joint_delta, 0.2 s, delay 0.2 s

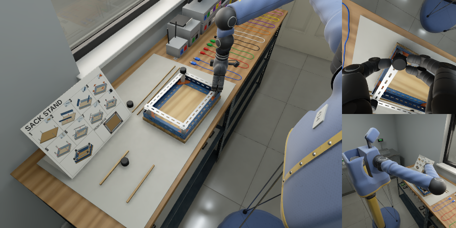R joints 83 82 -97 130 -80 -10 37, 483 -491 113, 1 0 -100, -18 98 -1, 34, tips 0 -29 159, 15 28 160, -15 27 161. Torso joints 817. Base. Camera 369 443 987, 24 -59 -77, -94 -35 -2

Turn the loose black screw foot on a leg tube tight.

R525498474498503505050501t500500500i500499500m500500500 T499 B500500500
